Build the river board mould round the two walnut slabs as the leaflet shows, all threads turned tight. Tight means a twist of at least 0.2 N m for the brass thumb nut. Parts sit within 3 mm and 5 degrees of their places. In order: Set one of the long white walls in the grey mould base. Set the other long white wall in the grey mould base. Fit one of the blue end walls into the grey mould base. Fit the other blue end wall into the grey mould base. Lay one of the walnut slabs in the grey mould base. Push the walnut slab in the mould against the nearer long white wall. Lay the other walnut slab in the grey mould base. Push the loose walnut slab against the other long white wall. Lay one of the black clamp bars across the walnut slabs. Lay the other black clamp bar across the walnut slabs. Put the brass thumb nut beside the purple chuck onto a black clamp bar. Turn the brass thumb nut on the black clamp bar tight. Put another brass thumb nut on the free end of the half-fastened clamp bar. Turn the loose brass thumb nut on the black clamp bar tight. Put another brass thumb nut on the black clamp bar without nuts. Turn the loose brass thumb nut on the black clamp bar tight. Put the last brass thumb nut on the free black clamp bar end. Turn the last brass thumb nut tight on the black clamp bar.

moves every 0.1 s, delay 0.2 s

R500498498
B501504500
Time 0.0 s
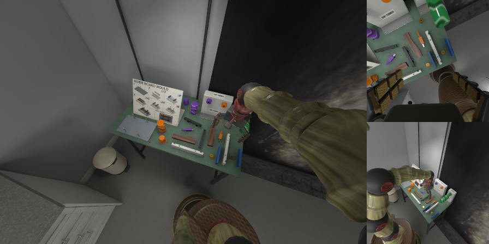C557 R557644327500600501574500433132e548530232

B503514500
R499499500 B507528500
B510542500
B513552499
B514558499
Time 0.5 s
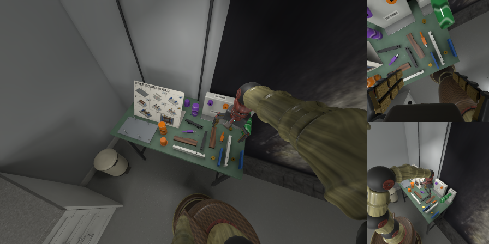C557 R556644328500600501574501433132e546531234

B515559499
B514557500
B512551500
B510542500
B507530500
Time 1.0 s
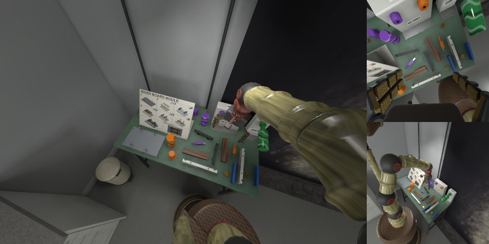C557 R557644326500600500574500433132e548530230

B504515500
hold
hold
hold
hold
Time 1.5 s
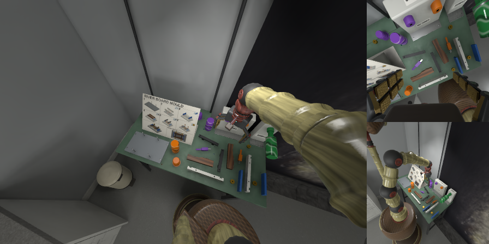C557 R558644326500600501574501433132e548530230

hold
hold
hold
hold
hold
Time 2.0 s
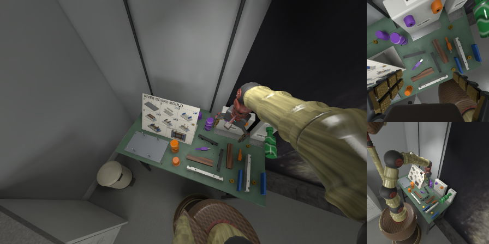C557 R557644326500600500574500433132e548530231

hold
R495506491500502500460
R489514481500507500460
R482523470500518500460
R477530462500528500500
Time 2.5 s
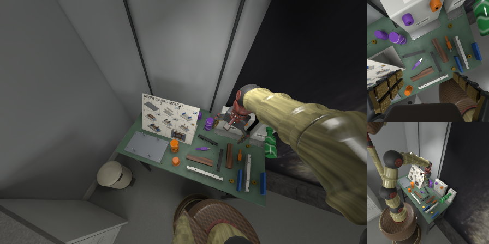C557 R555647323500600500571500430132e547530229

R473535456500535500500
R472537455500539500460
R473539456500540500460
R475542458500539500460
R479546464500537501460
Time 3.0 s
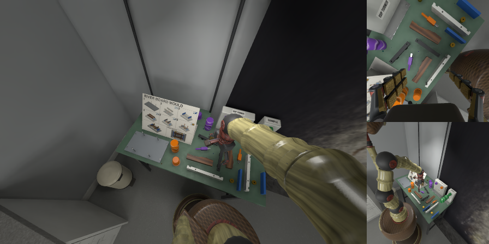C557 R542666303501600501516500401109e545531222

R483549471500534501460
R489548480500523501460
R493543488500510501460
R497532494500503501466
R499521496
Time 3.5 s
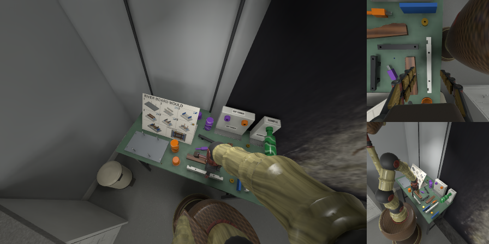C557 R534691290500600500469500405062e542536233

R500509498
R500502498
hold
hold
hold
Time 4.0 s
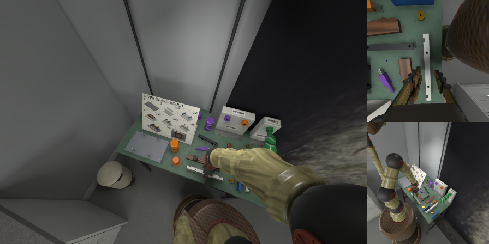C557 R534698289500600500468500405038e541538238

hold
R500497499
hold
hold
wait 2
R500507499
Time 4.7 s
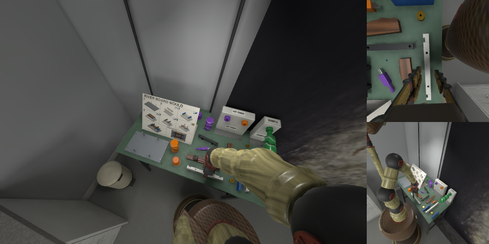C557 R534697289500600500468500405038e541538238

R499516500
R499523500
R499523499
R500520498
R500515498501500500500
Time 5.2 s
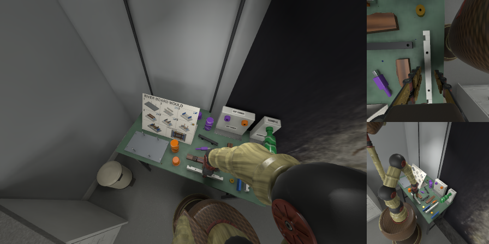C557 R533706290500600499468499405038e540542246

R500508498
hold
hold
R501498498500500500462
hold
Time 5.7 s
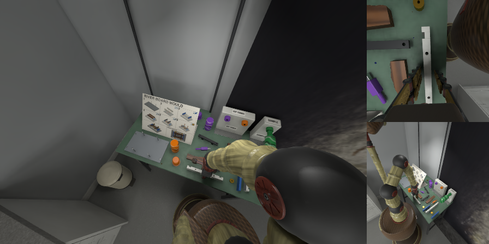C557 R533711290500600500468500405038e539545250

hold
hold
hold
hold
hold
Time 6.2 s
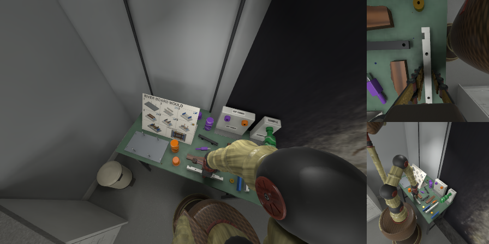C557 R533711290500600500468500405018e539545250

hold
hold
hold
hold
hold
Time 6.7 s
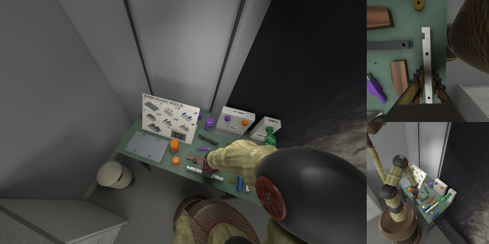C557 R533711289500600500468500405017e539545250

R500489499
R500479499
R500467499
R500459498
R500456499
R500459500
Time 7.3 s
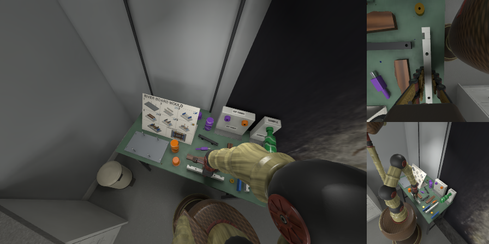C557 R533701289500600500468500405017e541538238

R500467500
R500476500
R500487499
hold
hold
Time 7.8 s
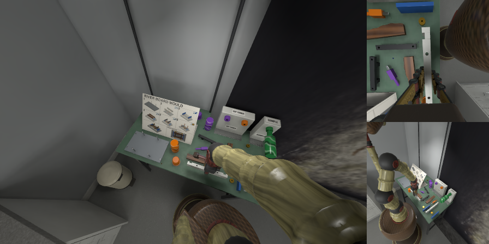C557 R533685290500600500468500405017e543533226

hold
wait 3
R500498498
hold
hold
hold
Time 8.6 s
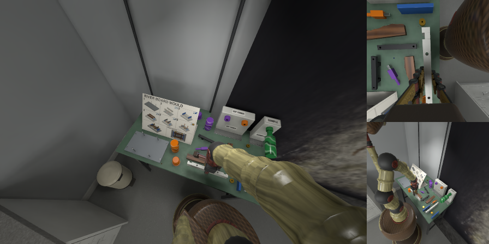C557 R533684290500600500468500405017e543533226

B500500503
B500500513
B500500526
B500500540
B500500552
B500500563
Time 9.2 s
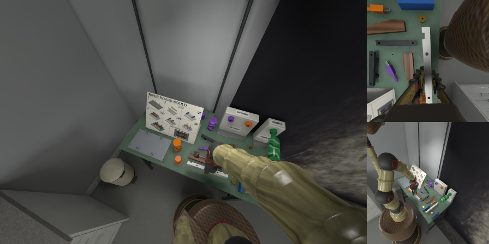C557 R533684290500600500468500405017e543533225

B500500570
B500500575
B500500578
B500500578
R500499498 B500500574
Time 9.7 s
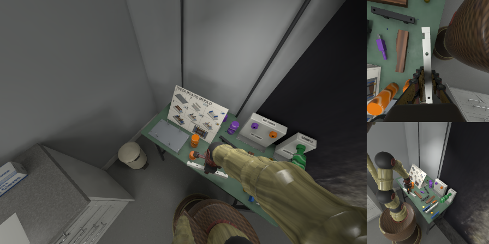C557 R533684290500600500468500405017e543533225

B500500567
B500500559
B500500548
B500500535
B500500521
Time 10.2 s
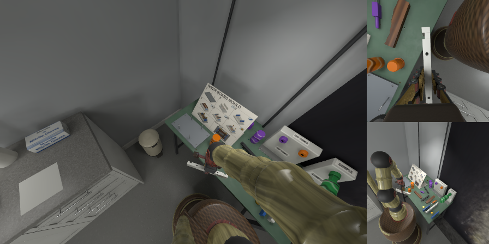C557 R533685289500600500468500405017e543533226

hold
hold
hold
hold
hold
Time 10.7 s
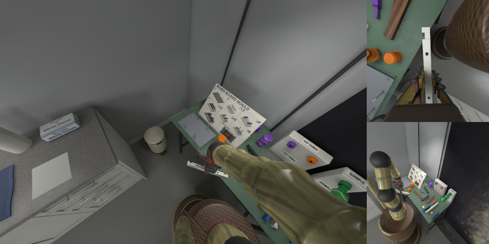C557 R533685290500600500468500405017e543533226

R497498510500501500500
R493497524500502500500
R489496540500506500500
R486496551501510500500
R484495559501514500500
R483494563501516500500
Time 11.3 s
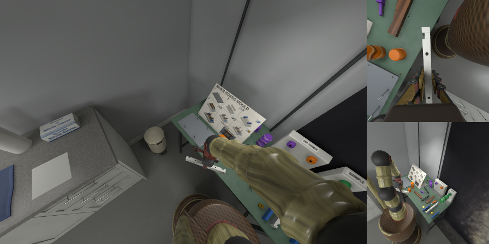C557 R530684302500600499462499407017e540536238

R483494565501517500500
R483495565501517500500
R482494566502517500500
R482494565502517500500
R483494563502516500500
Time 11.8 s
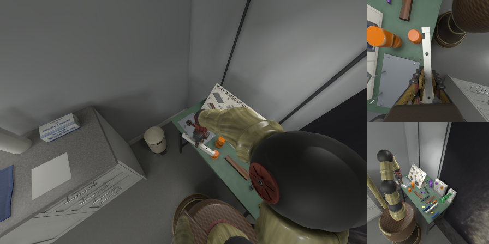C557 R521682335500600498437499422017e535545261

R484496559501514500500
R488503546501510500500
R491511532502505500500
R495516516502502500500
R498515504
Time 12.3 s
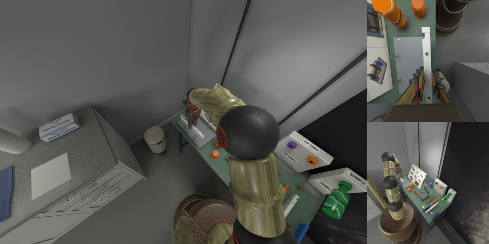C557 R513683364501600498420499440017e531557279

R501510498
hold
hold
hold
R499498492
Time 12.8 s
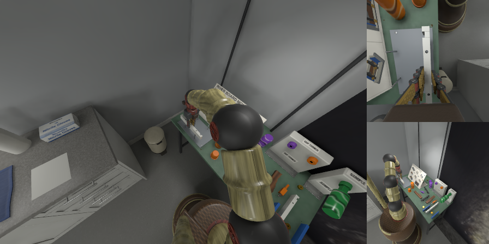C557 R512689367500600500420500440017e530560282

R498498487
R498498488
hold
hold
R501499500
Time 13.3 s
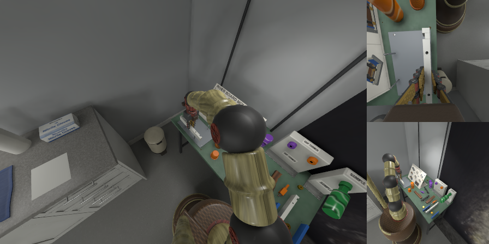C557 R511689364501600500420501440006e530558280

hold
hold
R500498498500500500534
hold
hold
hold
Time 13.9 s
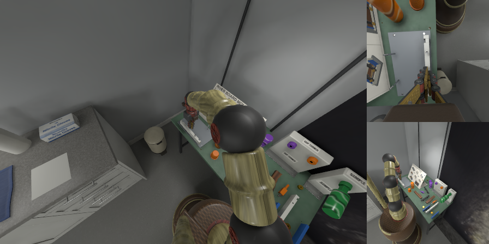C557 R512689364501600499420500440000e530559280

hold
hold
hold
hold
hold
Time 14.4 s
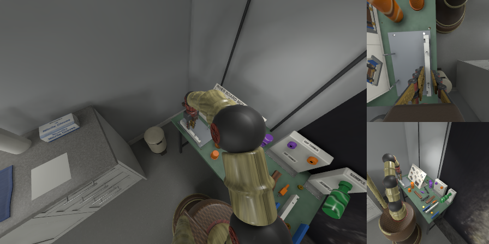C557 R512689364501600499420500440033e530559280

R500505499
R500516499
R500528499501499501500
R500535499
R501532499
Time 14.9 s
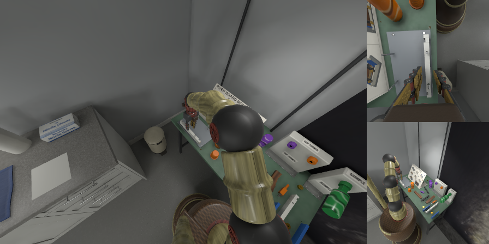C557 R511696365500600500420500440034e530562283

R500525498
R500513498
R500504497
hold
R500498499500500500466
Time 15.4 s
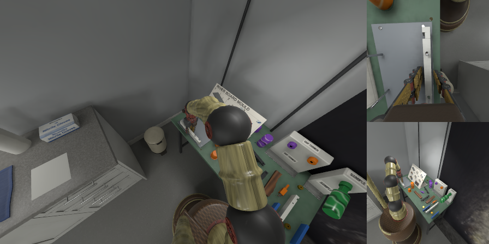C557 R512707364500600500420500440034e529568287

hold
hold
hold
hold
hold
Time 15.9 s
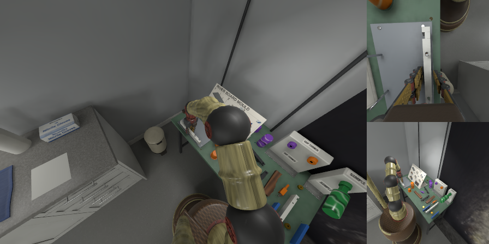C557 R512707365500600500420500440025e529568287

hold
hold
hold
hold
hold
